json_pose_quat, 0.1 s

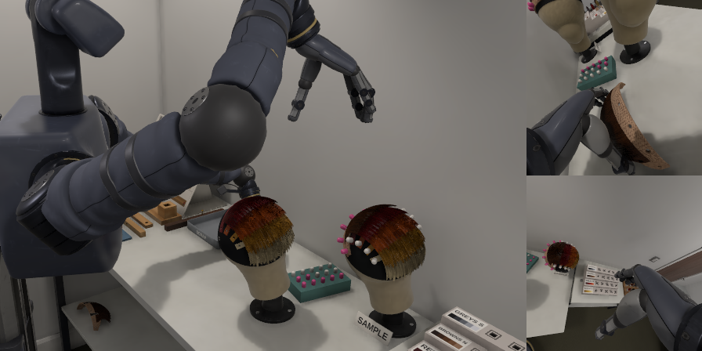R 487 -148 618, 0 0 -100, 100 0 0, 96, tips 15 -12 123, 21 106 124, 4 106 125, -13 107 122, -28 104 102. L 504 464 42, -9 -4 -100, -52 85 1, 96, tips 15 24 117, 21 -121 116, 4 -118 118, -12 -112 119, -27 -107 100. Base. Camera 189 -1001 849, 20 91 -36, 98 -21 3
{"right": {"position": [0.487, -0.148, 0.618], "rotation": [0.000, -0.708, -0.707, 0.000], "gripper": 0.096, "thumb": [0.015, -0.012, 0.123], "index": [0.021, 0.106, 0.124], "middle": [0.004, 0.106, 0.125], "ring": [-0.013, 0.107, 0.122], "little": [-0.028, 0.104, 0.102]}, "left": {"position": [0.504, 0.464, 0.042], "rotation": [0.048, 0.270, -0.962, 0.009], "gripper": 0.096, "thumb": [0.015, 0.024, 0.117], "index": [0.021, -0.121, 0.116], "middle": [0.004, -0.118, 0.118], "ring": [-0.012, -0.112, 0.119], "little": [-0.027, -0.107, 0.100]}, "base": [0.000, 0.000, 0.000]}

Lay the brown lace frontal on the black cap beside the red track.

{"left": {"thumb": [0.013, 0.021, 0.117], "index": [0.020, -0.107, 0.122], "middle": [0.005, -0.112, 0.120], "ring": [-0.013, -0.113, 0.119], "little": [-0.028, -0.109, 0.098]}}
